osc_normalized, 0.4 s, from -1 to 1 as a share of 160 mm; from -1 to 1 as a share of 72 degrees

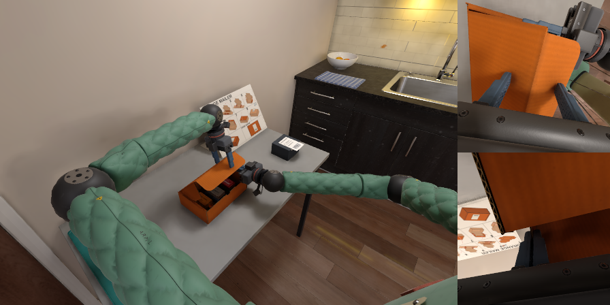R 867 -5 114, 90 40 -17, -40 92 3, 2. L 825 62 196, -21 -10 -97, -88 -40 24, 73. Base. Camera 130 330 816, 73 -31 -61, -41 -91 -4

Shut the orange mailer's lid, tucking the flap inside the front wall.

[-0.001, -0.001, 0.001, 0.000, 0.000, 0.000, 0.99, 0.009, 0.001, -0.063, 0.093, -0.197, -0.005, -0.07, 0.000, 0.000, 0.000]
